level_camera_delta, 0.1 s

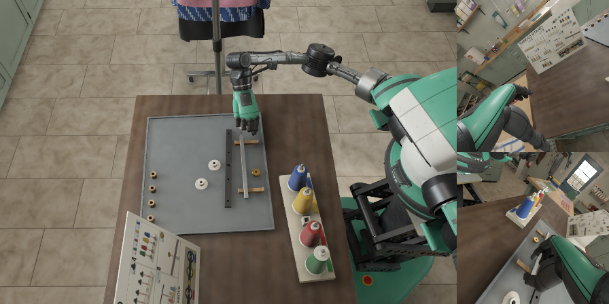R 66 1030 752, 5 100 -5, 19 -6 -98, 17, tips 15 24 124, 15 69 125, 6 43 74, -10 40 66, -21 39 60. L 315 815 22, 0 100 0, 98 0 17, 96, tips 15 12 123, 21 -106 124, 4 -106 125, -13 -107 122, -28 -104 102. Base. Camera 1109, -1 84 54, 100 1 0

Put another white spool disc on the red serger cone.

R483515542503485505500t500500500i500500500m500500500l500500500 L500500500
